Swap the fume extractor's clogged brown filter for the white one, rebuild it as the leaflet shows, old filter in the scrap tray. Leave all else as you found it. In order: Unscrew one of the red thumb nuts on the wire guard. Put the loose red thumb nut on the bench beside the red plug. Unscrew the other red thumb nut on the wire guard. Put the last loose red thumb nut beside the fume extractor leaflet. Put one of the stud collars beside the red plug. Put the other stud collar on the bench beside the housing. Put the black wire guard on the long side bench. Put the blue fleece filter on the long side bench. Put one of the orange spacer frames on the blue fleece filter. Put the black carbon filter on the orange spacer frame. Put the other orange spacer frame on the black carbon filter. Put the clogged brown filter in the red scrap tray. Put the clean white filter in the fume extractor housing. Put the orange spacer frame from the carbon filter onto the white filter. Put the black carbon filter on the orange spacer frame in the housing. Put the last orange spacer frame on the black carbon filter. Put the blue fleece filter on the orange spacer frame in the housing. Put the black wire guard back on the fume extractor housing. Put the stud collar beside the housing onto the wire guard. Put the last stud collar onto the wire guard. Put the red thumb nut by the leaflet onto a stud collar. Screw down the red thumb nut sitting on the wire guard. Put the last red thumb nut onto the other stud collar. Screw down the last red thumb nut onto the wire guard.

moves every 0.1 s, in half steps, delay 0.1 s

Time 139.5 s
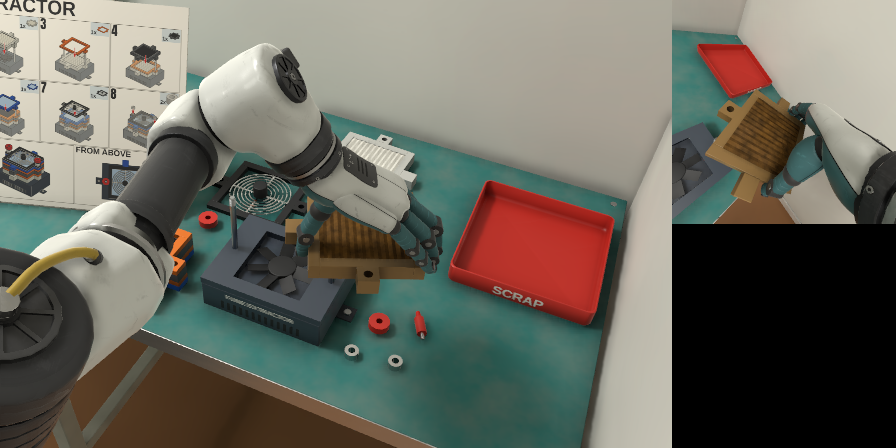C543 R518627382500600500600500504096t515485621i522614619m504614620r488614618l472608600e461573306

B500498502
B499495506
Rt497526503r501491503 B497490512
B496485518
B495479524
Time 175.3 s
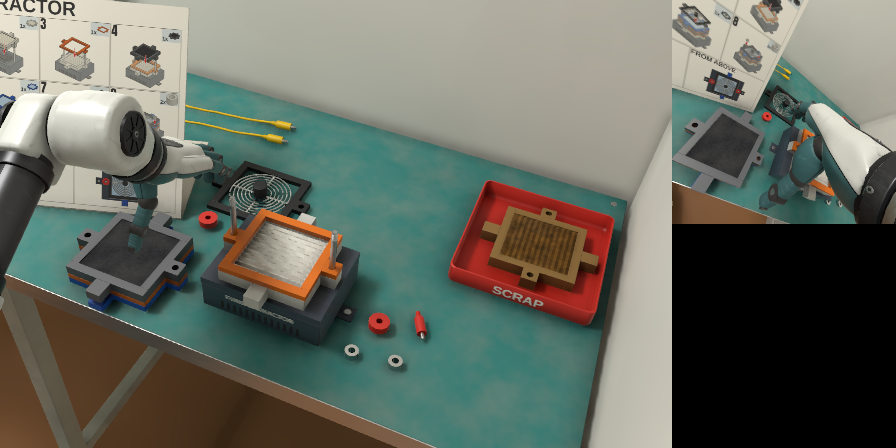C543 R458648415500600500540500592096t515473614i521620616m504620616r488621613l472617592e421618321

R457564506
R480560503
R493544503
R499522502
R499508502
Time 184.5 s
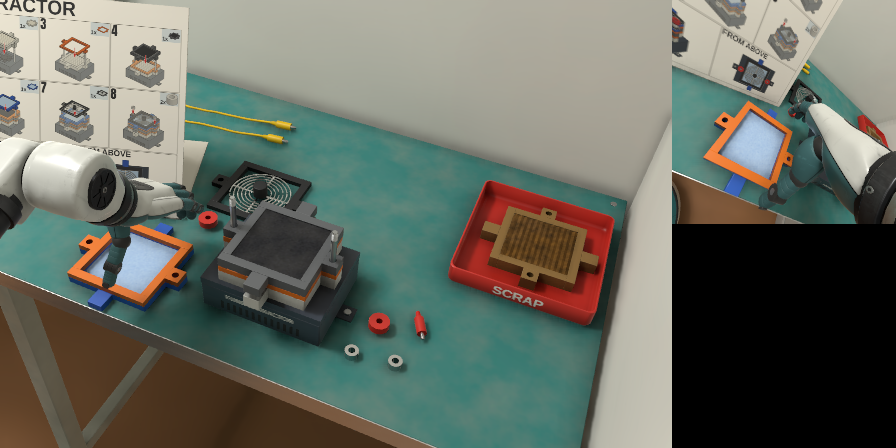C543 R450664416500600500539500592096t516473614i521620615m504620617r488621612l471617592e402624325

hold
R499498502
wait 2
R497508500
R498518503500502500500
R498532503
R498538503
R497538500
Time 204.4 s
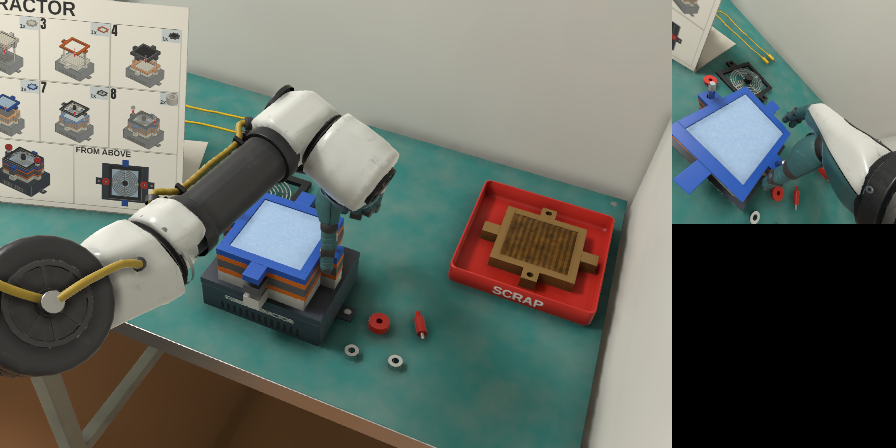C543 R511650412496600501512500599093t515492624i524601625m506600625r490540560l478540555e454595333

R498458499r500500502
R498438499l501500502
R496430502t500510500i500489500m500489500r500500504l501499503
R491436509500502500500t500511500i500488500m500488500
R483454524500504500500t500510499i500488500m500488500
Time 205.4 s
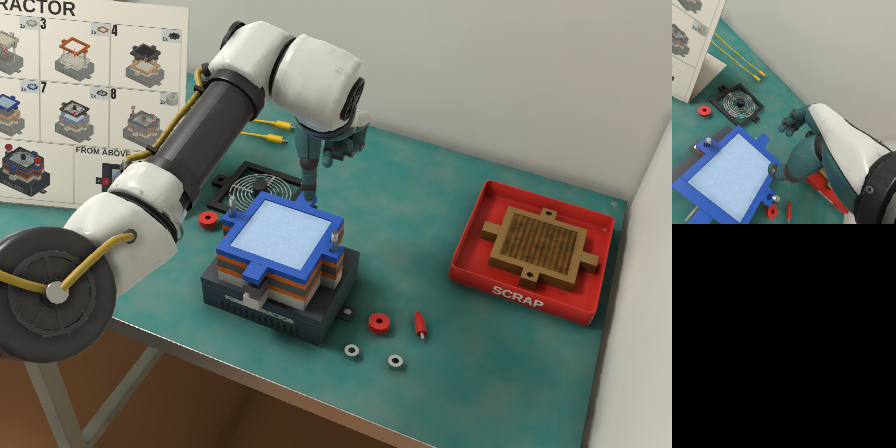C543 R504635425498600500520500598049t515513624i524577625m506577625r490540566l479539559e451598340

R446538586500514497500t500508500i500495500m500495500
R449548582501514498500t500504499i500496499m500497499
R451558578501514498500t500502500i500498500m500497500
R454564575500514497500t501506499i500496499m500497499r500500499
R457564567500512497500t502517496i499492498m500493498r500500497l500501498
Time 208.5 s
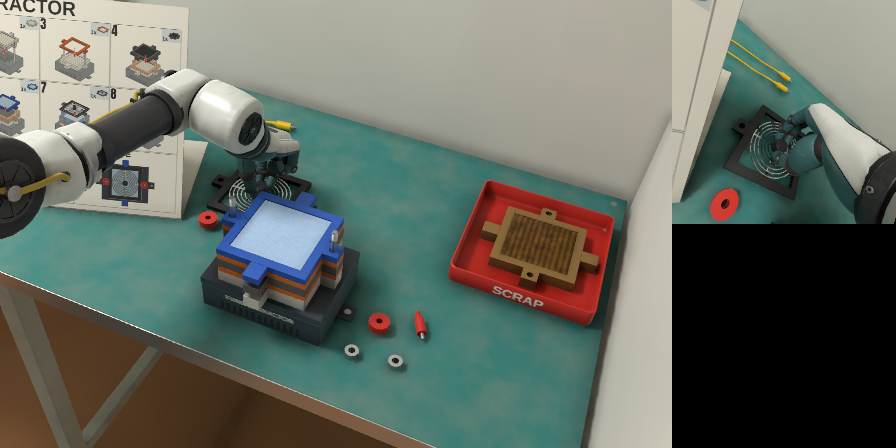C543 R484672459500600500539500592015t515531624i524561625m506561625r490540563l479539557e425605378

R498446499
R498416499t501509498r500500497
R500392493i499494499r500500497l500500498
R501384481t501511497m500496498l500500498
R505392462i499493498m500495498r500501497l500501498
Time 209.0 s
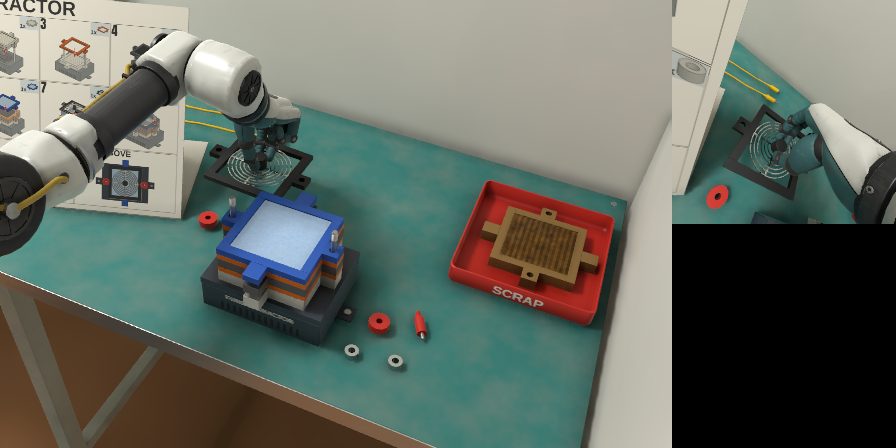C543 R484655458500600500539500592015t515531624i523561626m506560625r490540559l479539554e425607374

R512402442
R516414423l500501499
R520420411t501511497m499495498r500501499l500501499
R521432402
R522448397
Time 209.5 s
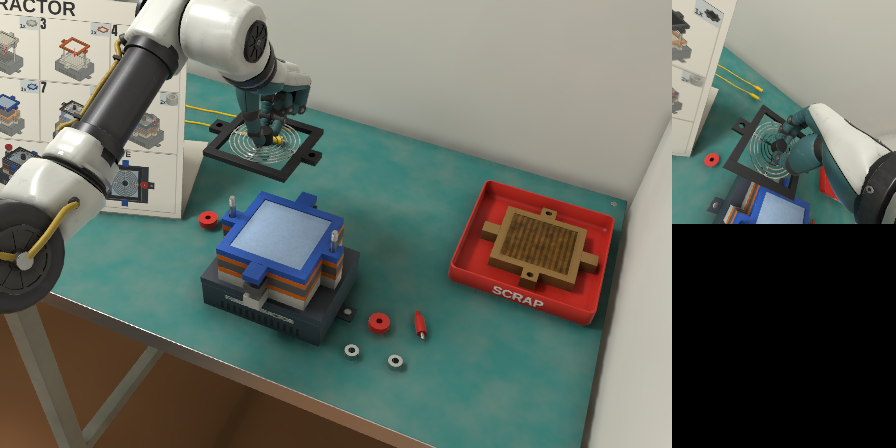C543 R488634442501600500539500592014t515531624i524560626m506560625r490541557l479540552e434609359

R524464391r499501499l500501499
R526480388
R522492397
R515504417
R507514449
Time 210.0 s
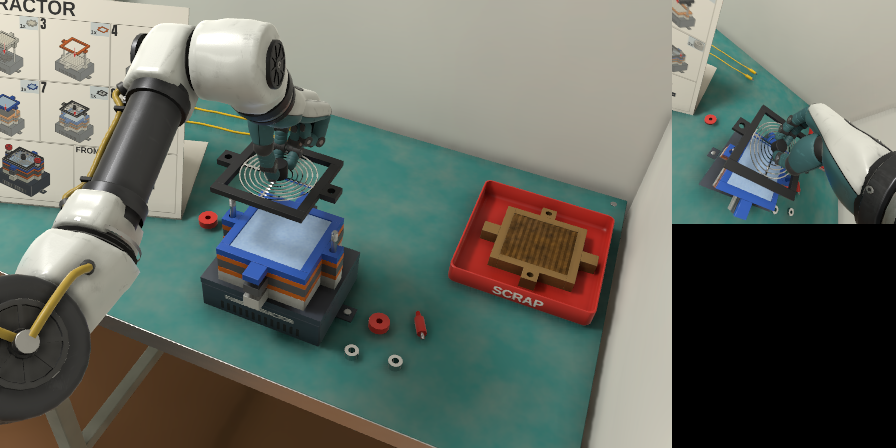C543 R494628416501600500539500592014t515531624i524560626m506560625r490542556l478542551e451598325

R502526477
R499524494
R499516502
hold
hold
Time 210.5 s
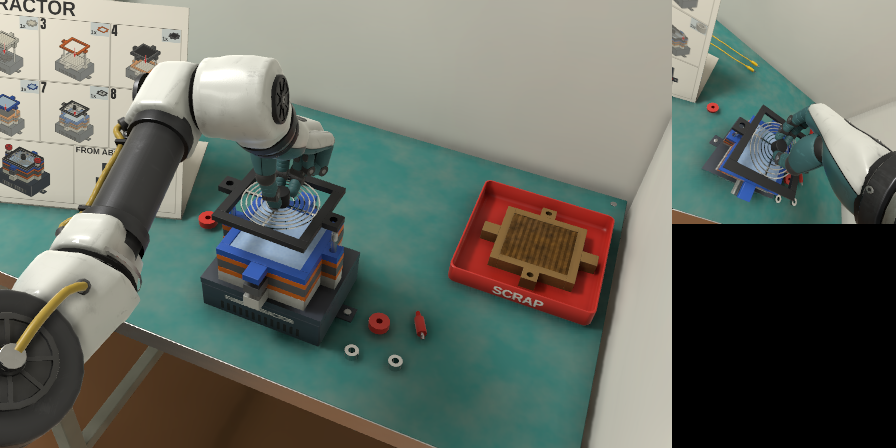C543 R495633411500600500539500592014t515531624i524560626m506560625r490542556l478542551e453592315

hold
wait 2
R499500502500498500500
R500502503
R500506503500498500500
R499508502
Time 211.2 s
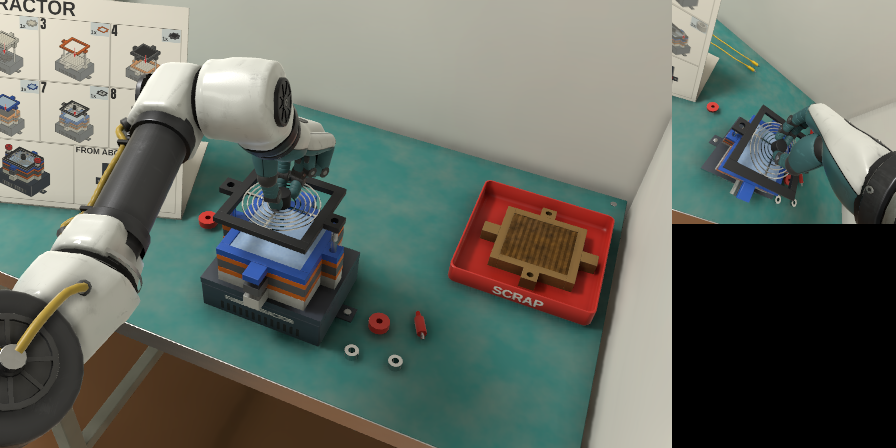C543 R495634411500600500538500592014t515531624i524560626m506560625r490542556l478542551e453592316

R497510500
R497510500
R497510500
R498510499
R498506499
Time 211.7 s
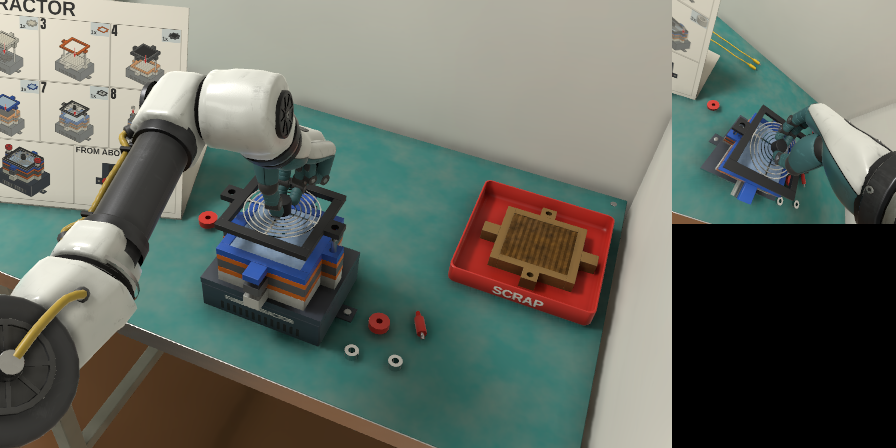C543 R495637411500600500538500592014t515531624i524560626m506560625r490542556l478542551e452595317

R497504500
hold
hold
hold
R497508500
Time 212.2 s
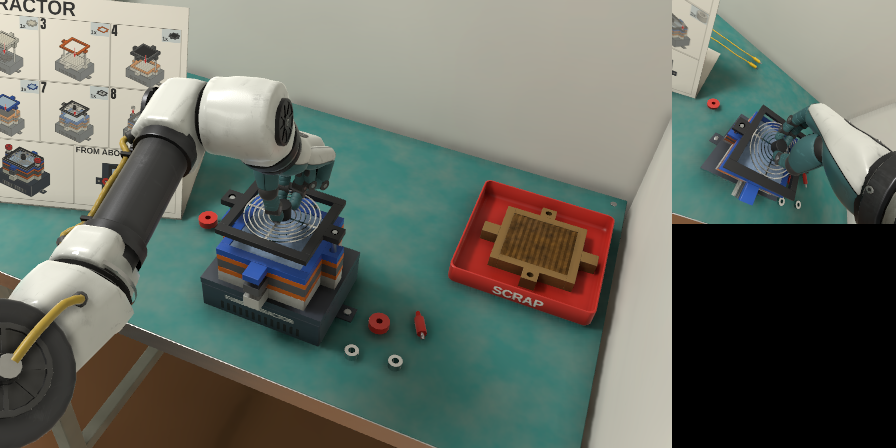C543 R495639411500600500538500592014t515531624i524560626m506560625r490542556l478542551e451596317

R497520500501498498500
R497528500
R498522499t500508498i499495499m500497499r500501500
R500514500t500503500i500498500m500499500
Rt500499500i500501500m500501500r500499500
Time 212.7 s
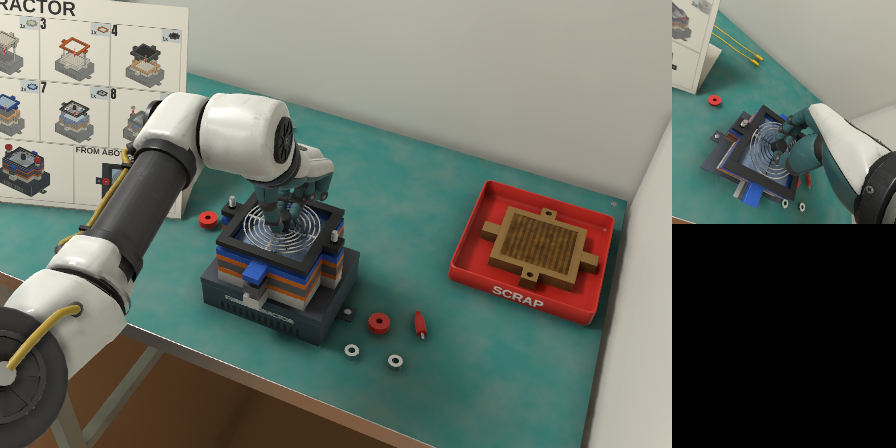C543 R495644411500600500537499593014t515531624i524561626m506560625r490542556l478542551e448599318

R497500500t500497500i500503500m500503500r500499500
Rt500495500i500505500m500505500
Rt500494500i500508500m500507500r500500503l500499504
Rt501497500i500505500r500499504l500499503
Rr500499507l501498506
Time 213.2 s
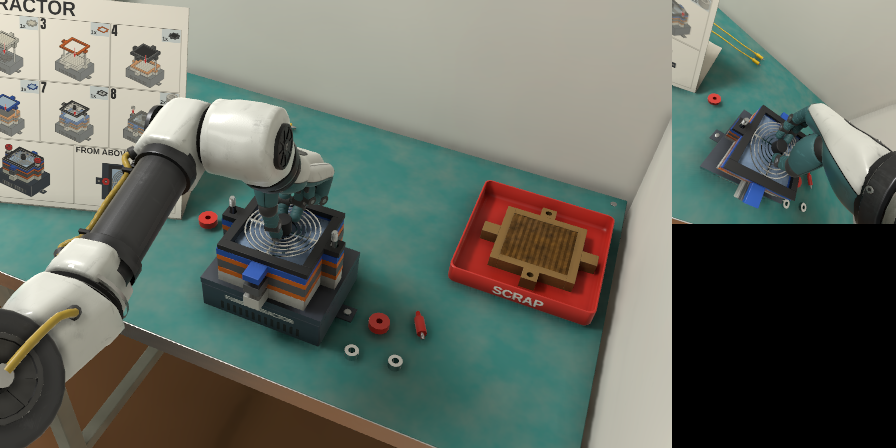C543 R496645411501600500537499593025t514526625i524566626m506565625r490541557l478541551e448599318

R499492502l500500503
R499478502t500501500i500500499r500500503l500500503
R499458502t500501500i500499499r500500502l500500502
R501442498500502500500r500500502
R508436496500508500500r500500502
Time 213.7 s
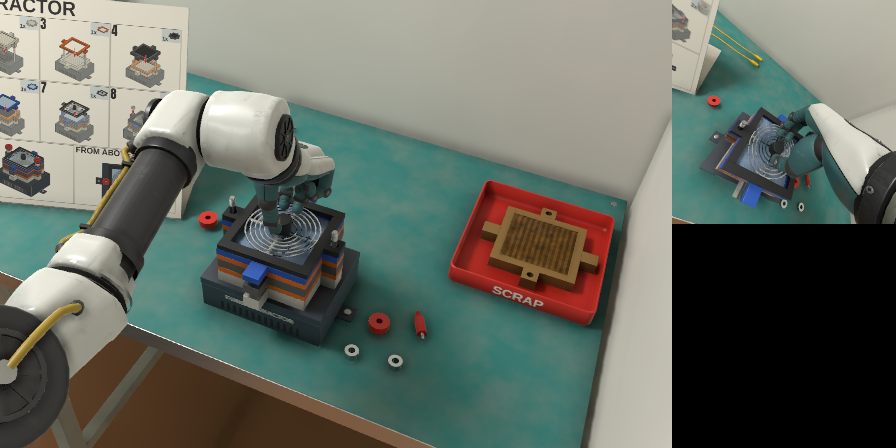C543 R496641411501600500537499593028t515525625i524568625m506568625r490540563l478540557e450597317

R526448491500520500500r500500502l501500501
R541462487500530500500
R552470483499536502500
R553472481499540502500l500499501
R551482477500540500500
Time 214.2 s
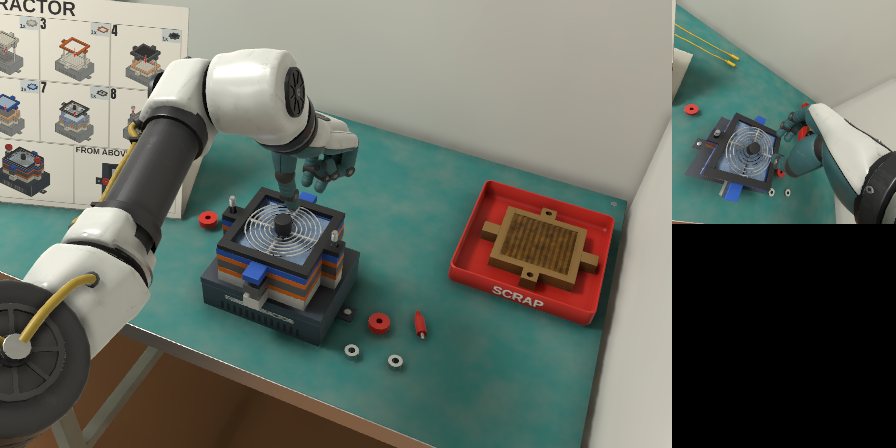C543 R503630409500600500553500584028t515525625i524568625m506568625r490540566l479540559e456589315

R546498474500540500500
R539520466498540499500
R531540460498540499500
R522568452498540499500
R516584447500540500500
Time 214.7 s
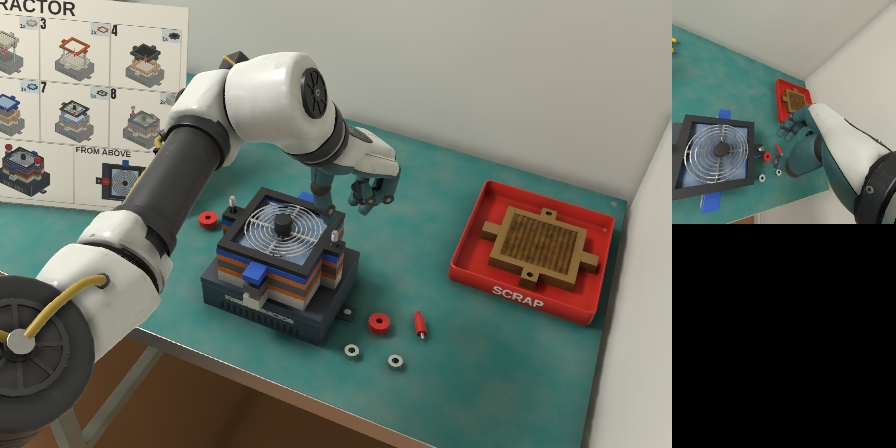C543 R515632401500600500579500561027t515525625i524568625m506568625r490540566l478539560e455590316

R511596444500540500500
R508596447500536497500
R507592453500530497500
R504578464500524500500
R502562480500514500500
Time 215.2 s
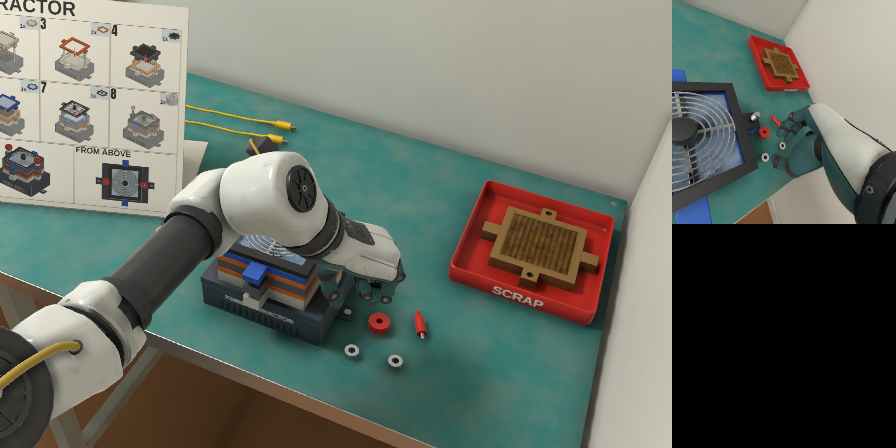C543 R518655388500600500594500533027t515525625i524568625m506568625r490540566l478539560e446600315

R499542494
R499522502
R499506502
hold
hold
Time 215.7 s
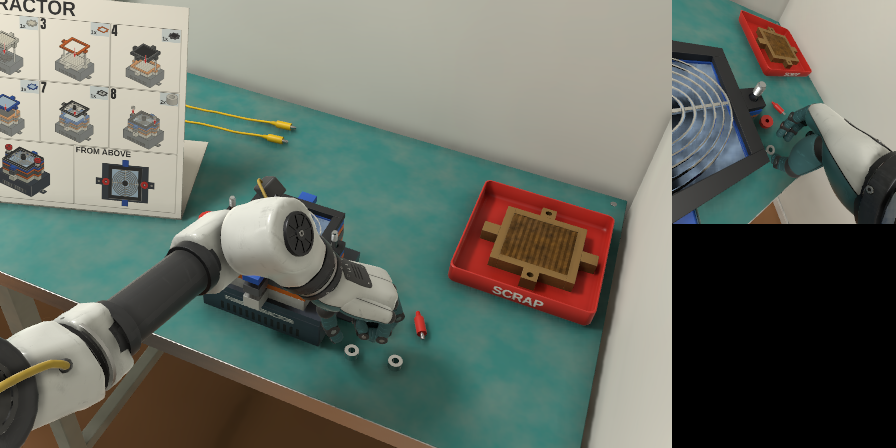C543 R519665386500600500596500527027t515525625i524568625m506568625r490540566l478539560e442605318

R497504500
R496514502
R496526502
R496532502
R497530500
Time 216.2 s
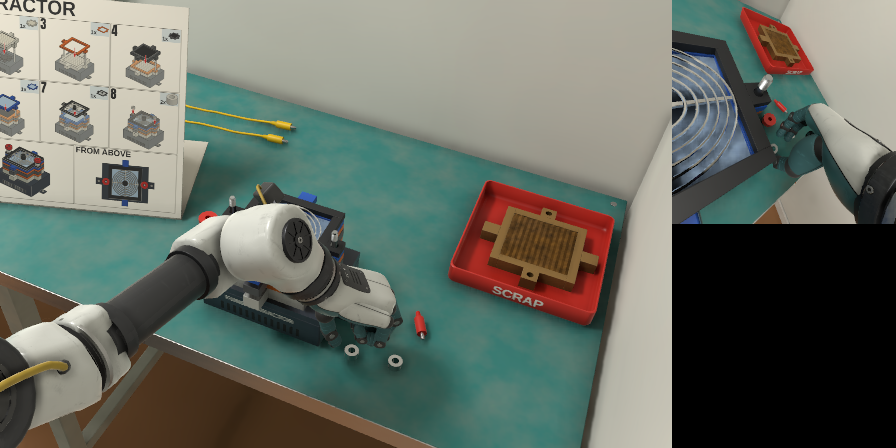C543 R518668386500600500596500527027t515525625i524568625m506568625r490540566l478539560e440606320

R497520500t500505500i500496500m500495500
R499510502
R499504502t500505500m500495500
R500500500t500505500i500496500m500495500
R498500499t500505500i500496500m500495500
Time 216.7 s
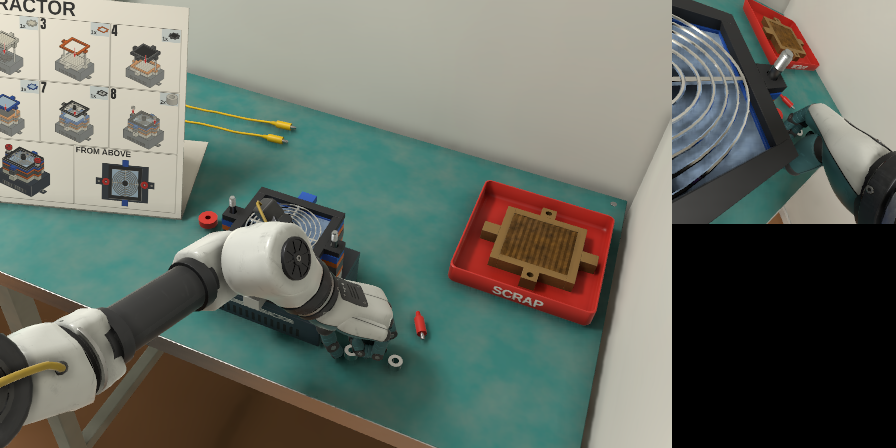C543 R518674386500600500596500527019t515530625i524564625m506564625r490540566l478539560e438609323

Rt500505500i500496500m500495500
Rt499500500i500496501m500499500
Ri500496500
Ri500495500
Ri500495500
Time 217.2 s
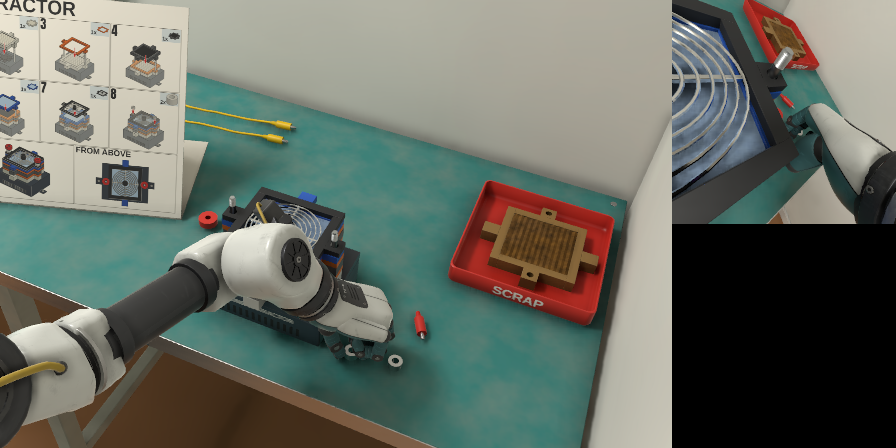C543 R518674386500600500596500527012t515533625i524559626m506561626r490540566l478539560e438609323

Rt500507498i499497499m500496498r500500499
Rt501513496i499496498m500494497r500500497l501500498
Rt502518495i498494497m500492497
Rt502516495r500500497l501501497
Rr500500497l501500497
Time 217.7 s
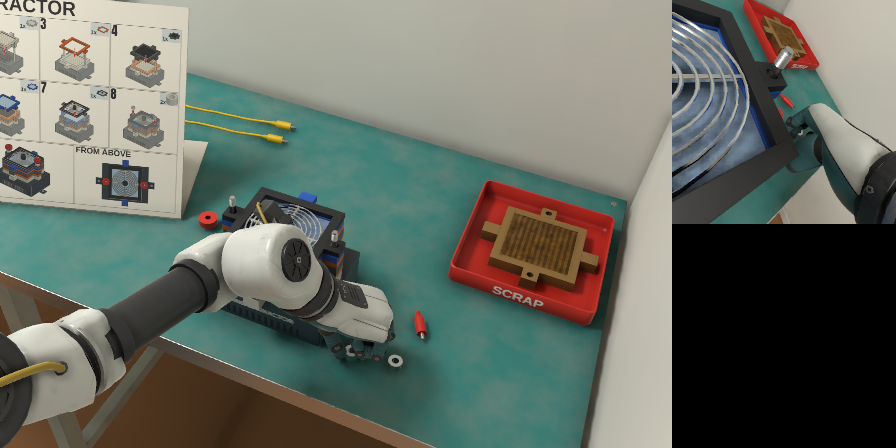C543 R518674386500600500596500527009t515534624i524557625m506560625r490540564l479539558e438609323

Rt502514495
Rr500500497l500500498
R499496502r500500497l500500498
R499484502
R499466502r500501497l500501498
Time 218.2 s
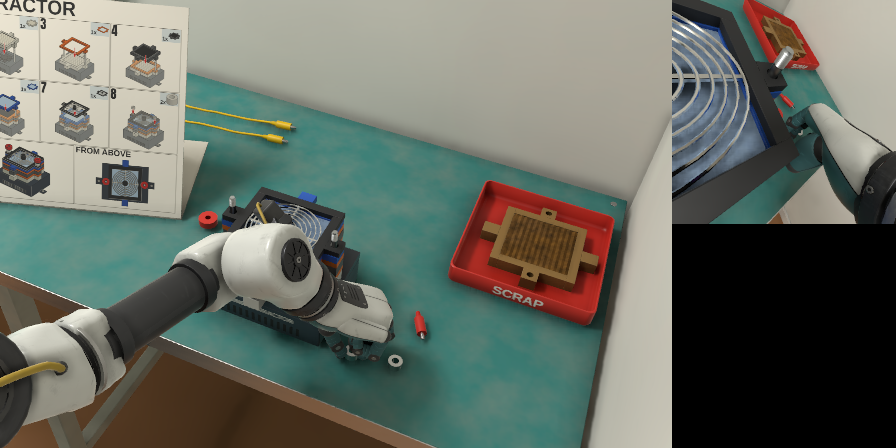C543 R518674386500600500596500527008t515535624i524557626m506560626r490540560l479539554e438609323

R497434505
R494410508
R490396520m500492496r500501499l500501499
R486392530
R485392538
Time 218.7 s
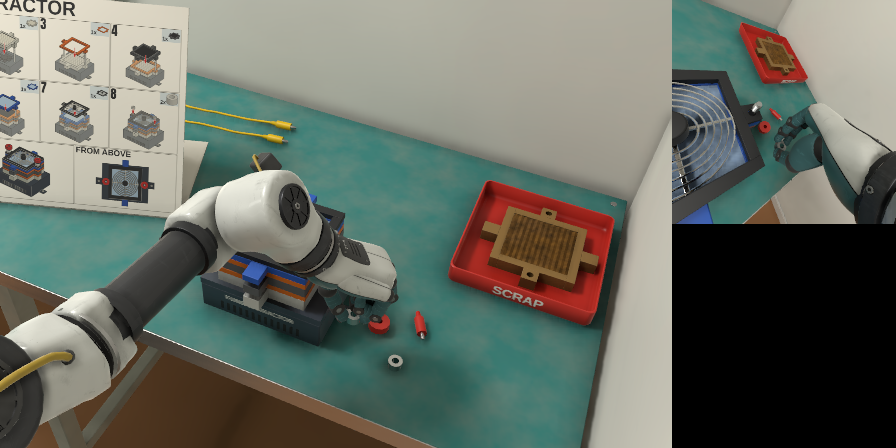C543 R517656388500600500596500527008t515535624i524557626m506560625r490541557l478541552e444603317

R484394543r499501499l500501499
R480406552
R474422560
R475454556
R481484543
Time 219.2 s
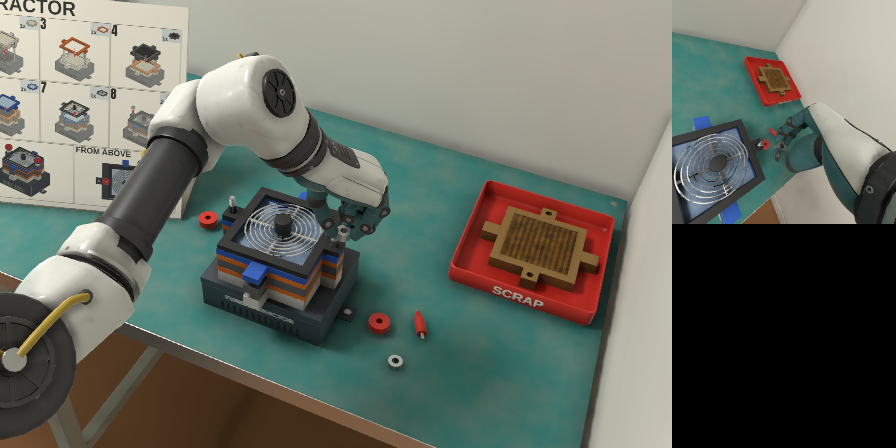C543 R513634400500600500596500527008t516535624i524557626m507560625r490542556l478542551e448600323

R491510523
R497522508
R498520499
R497510498
hold
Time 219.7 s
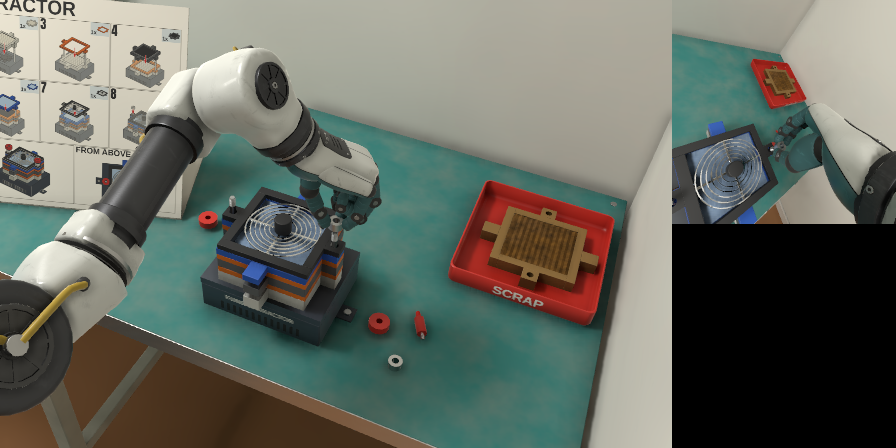C543 R511637404500600500596500527008t516535624i524557626m507560625r490542556l478542551e445605331

hold
hold
R498498503
R498502503
R498502503
R497502500
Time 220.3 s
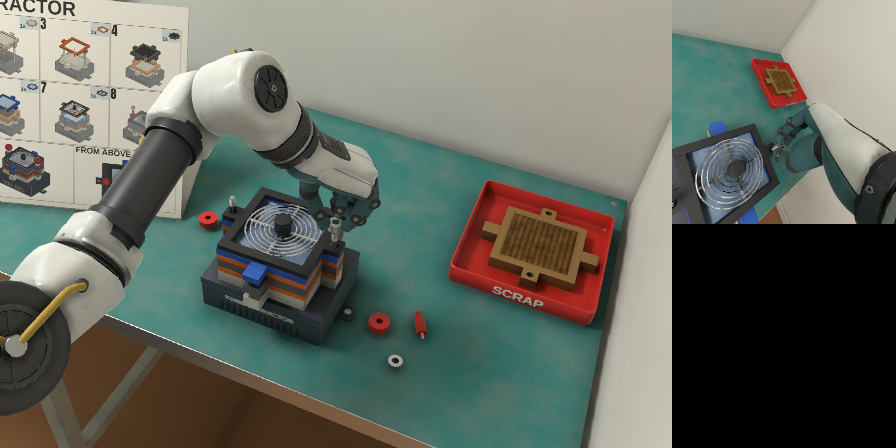C543 R511638405500600500596500527008t516535624i524557626m507560625r490542556l478542551e444605331

R497502500
R497506500
R497506500
R497504500
hold
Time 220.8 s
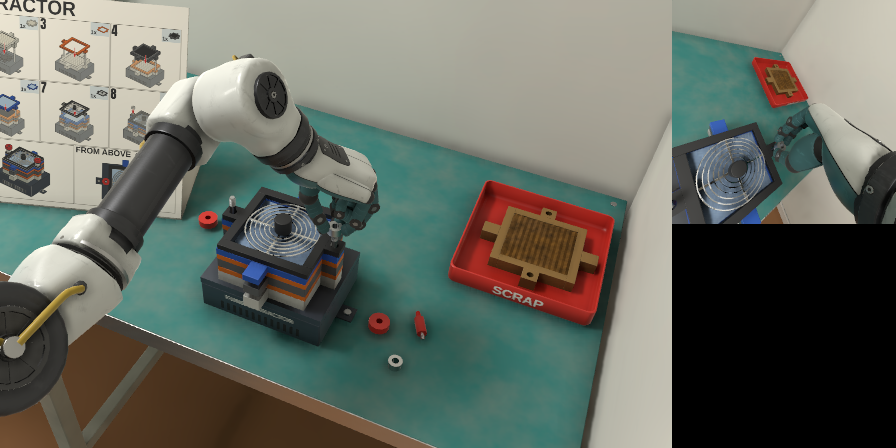C543 R511640405500600500596500527008t516535624i524557626m507560625r490542556l478542551e443606331

hold
hold
R497508500
R497516500
R498522499
R498520499t501510497i499495498m499494498r500501500
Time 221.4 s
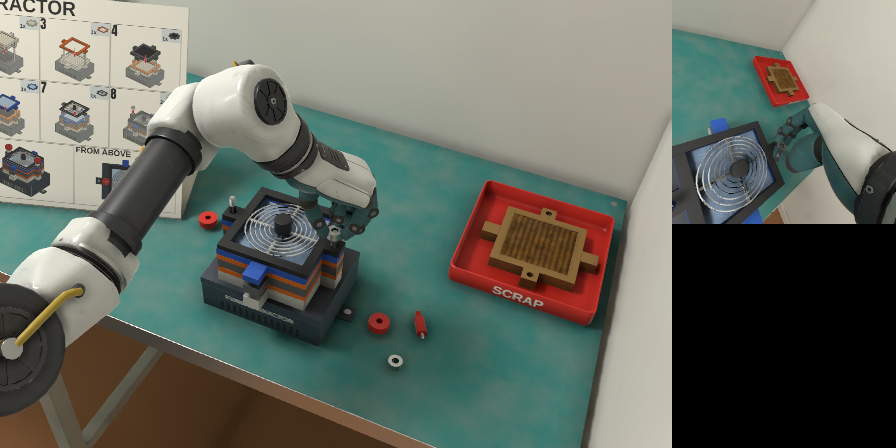C543 R511642405500600500596500527008t516535624i524557626m507560625r490542556l478542551e442607332

R497514500t500503499i500498499m500498499
R497506500t500499500i500501500m500501500r500499500
Rt500497500i500503500m501503500r500499500
Rt500495500i500505500m500505500
Rt500489500i500512500m500510500r500499504l501498502
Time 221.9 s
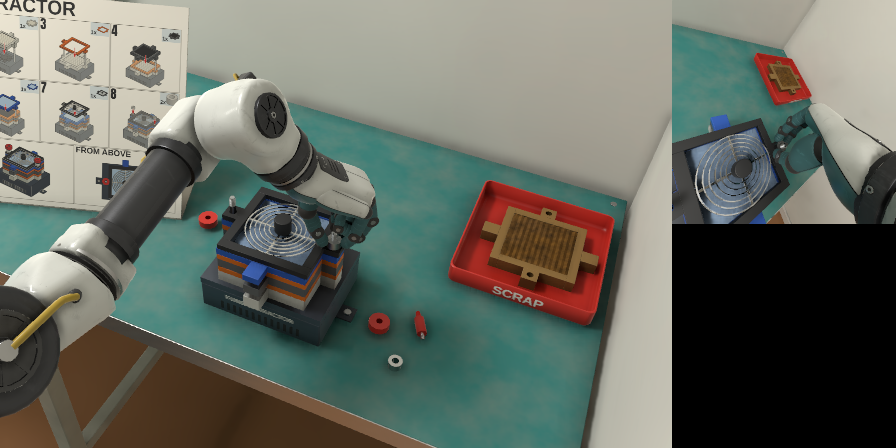C543 R511645405500600500596500527012t515533624i524559626m507562625r490542556l478542551e441608332

Rt500488500m499509500l500499503
Rt499488500i500507500m500504500r500499508l501498506
R497494500t499492500i500501500m500499500
R497482500l500500502
R499464502t500500501m500499500r500500503l500500503
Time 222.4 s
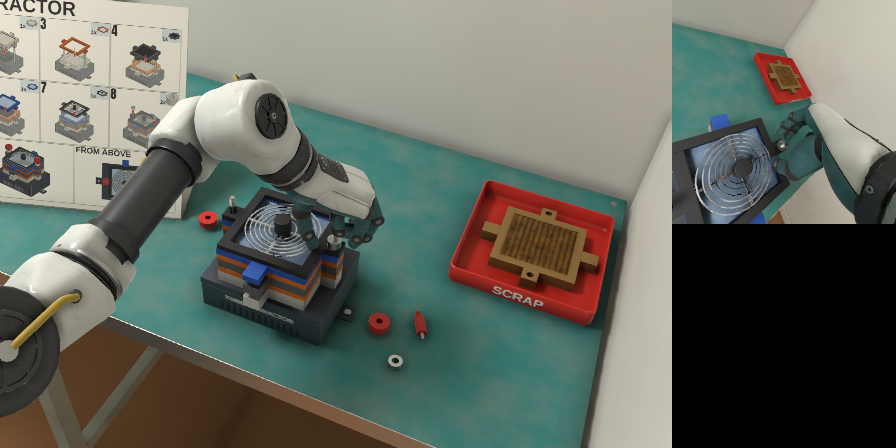C543 R511645405500600500596500527034t515520624i524570626m506570625r490540563l479540556e441608332

R500444500t501507500i499497499m500498499r500500501l500500502
R502438497500498500500t500505501i500499500m500499500r500500501
R510456485500488500500t500502500
R520482475500478500500t500504499i500498500m500497500r500500499
R530502465500470500500t500502500i500499500m500499500r500500501
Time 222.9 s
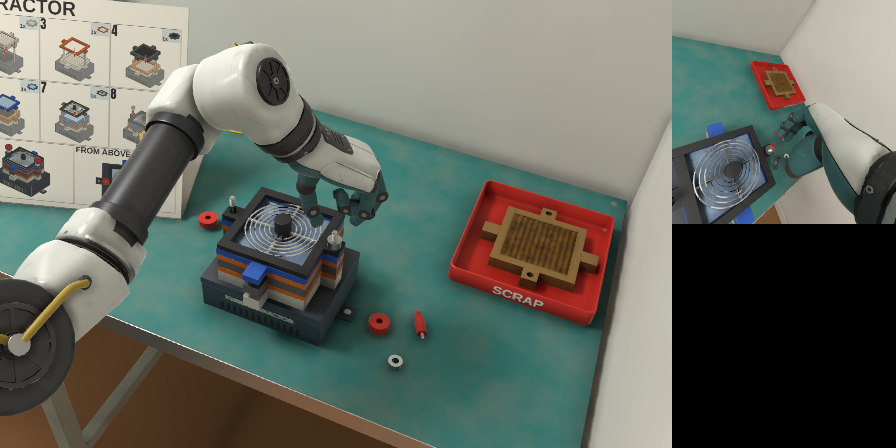C543 R512635404500600500595500530029t515524625i524568625m506568625r490540566l478540559e446603329

R536508460500464500500i500501500m500501500r500500501
R539518456500462500500i500501500m500502500r500500501
R537528458500462500500i500501500
R537544458500462500500
R539556456501462498500
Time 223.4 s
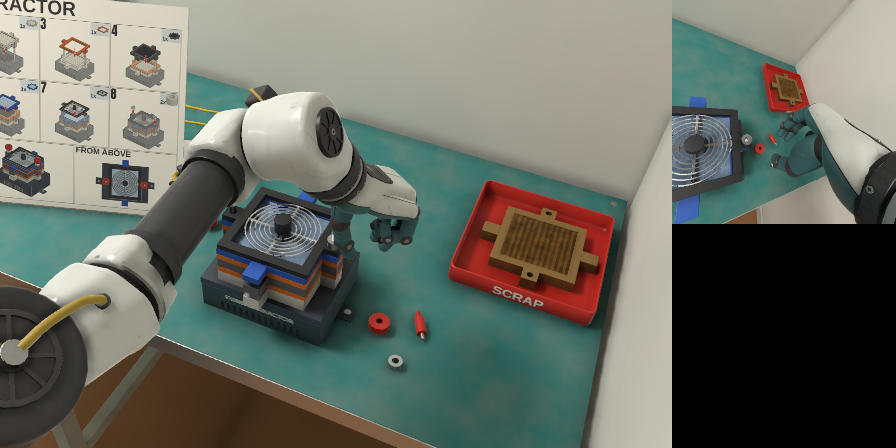C543 R521639394500600499583501557027t515525625i524568625m506568625r490540567l478540559e455588313

R539570456501462498500
R537578458501464498500
R532576466500470500500
R520566475500476500500
R509552487
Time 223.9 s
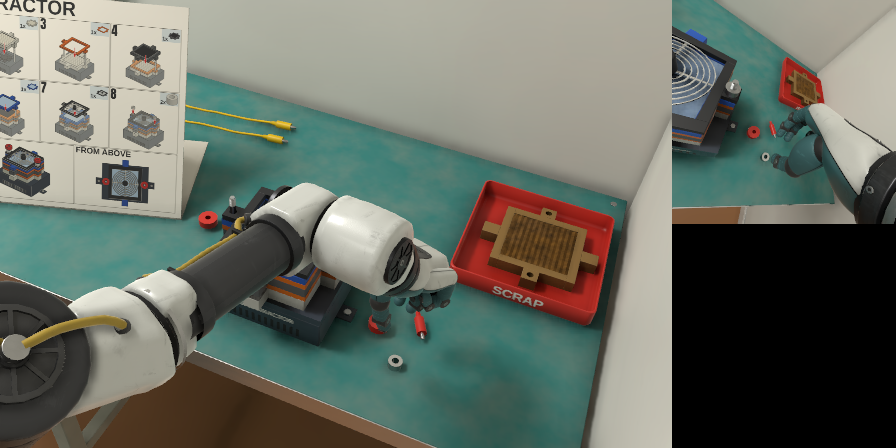C543 R531656384500600500561500579027t515525625i524568625m506568625r490540567l478540559e455589315

R501538496
R496520502
R496506499
R497498500
hold
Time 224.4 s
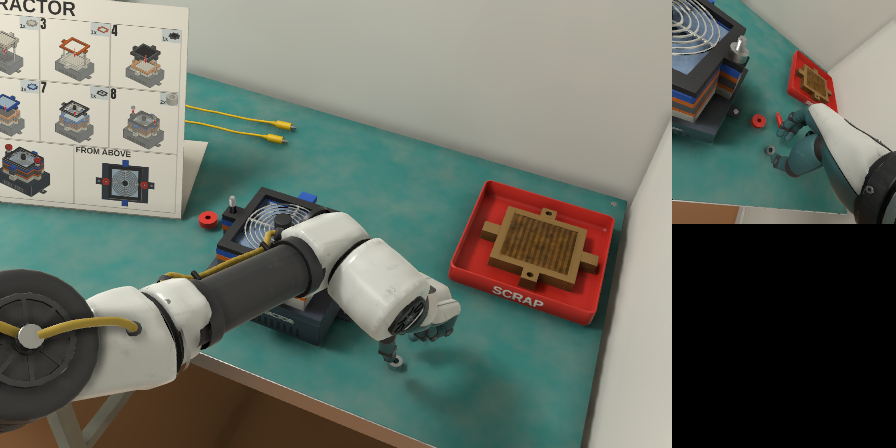C543 R532666382500600500557500582027t515525625i524568625m506568625r490540567l478540559e454593322

R497496500
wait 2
R497506500
R494522501
R494534501
R494534501t500502500i500499500m500499500
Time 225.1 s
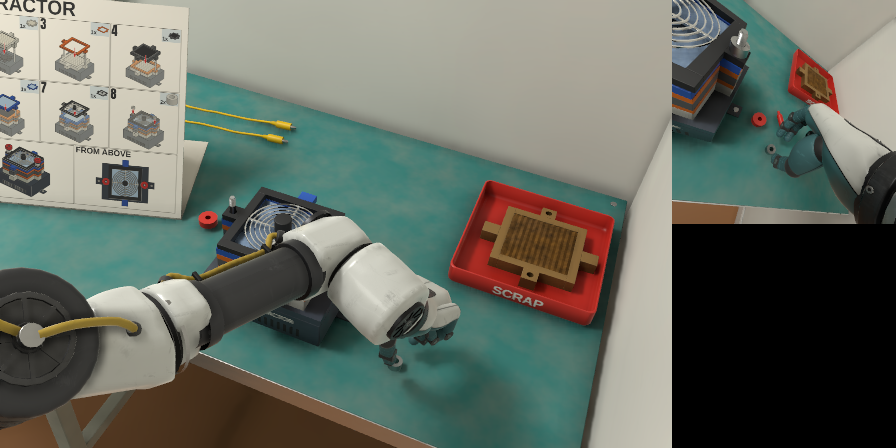C543 R532668382500600500557500582027t515525625i524568625m506568625r490540567l478540559e454594323

R497526500t500506500i500495500m500495500
R497514500
R497502500t500505500i500495500m500495500
R496498499t500505500i500495500m500495500
R496498499t500505500i500495500m500495500
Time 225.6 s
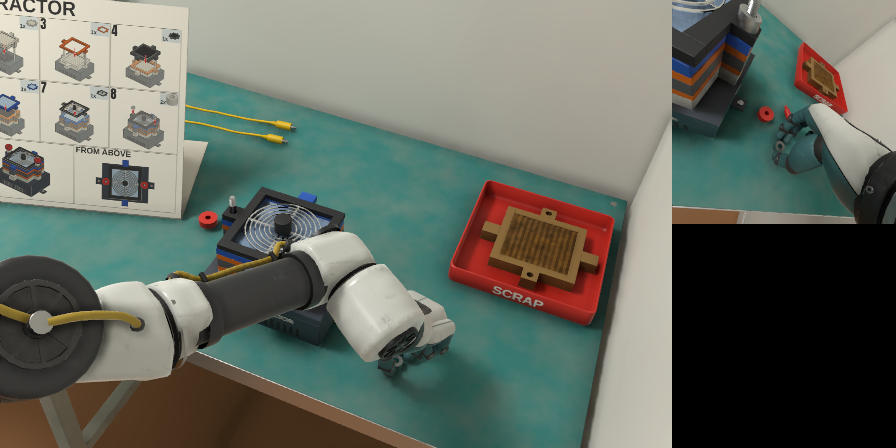C543 R532674382500600500557500582017t515531625i524563625m506563625r490540567l478540559e452597329

Rt500505500i500495500m500495500
Rt499501500i500498500m500498500
Rt500507498i499497499m500498499r500500499
Rt501512496i499495498m499496498r500500497l501500498
R496494499t501517494i498493497m499494497
